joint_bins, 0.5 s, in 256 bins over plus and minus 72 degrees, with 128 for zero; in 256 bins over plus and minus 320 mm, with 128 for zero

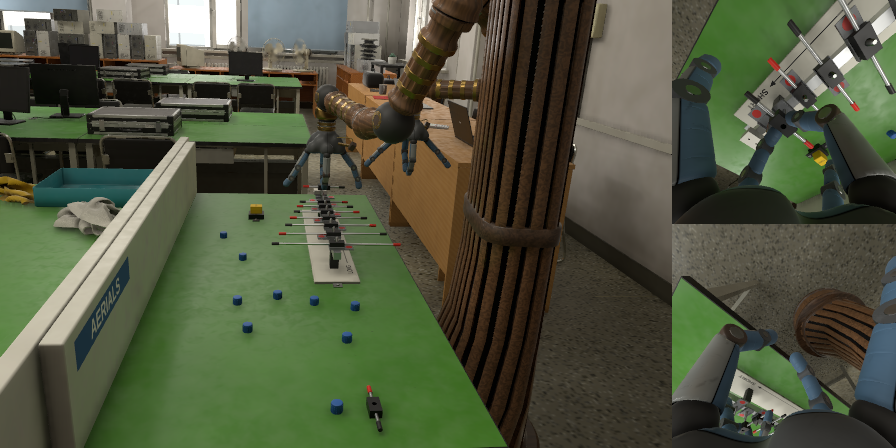R joints -7 -53 40 133 31 -87 -119, 123 -481 163, 0 0 -100, -13 99 0, 34, tips 0 -26 179, 146 0 158, 0 27 179, -146 0 158. L joints -47 25 -18 74 7 -98 -18, 412 -307 138, 1 0 -100, -13 99 0, 14, tips 0 16 176, 116 0 177, 0 -18 176, -124 0 174. Torso joints 636. Base. Camera 339 1572 624, 1 -95 -31, -100 -3 4

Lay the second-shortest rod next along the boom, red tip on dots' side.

128 128 128 128 128 128 128 44 128 128 128 128 128 128 128 128 128 128 128 128 128 128 128 127 128 128 128 0 128 128 128 128 128 128 128 128 128 128 128 128 128 128 128 128
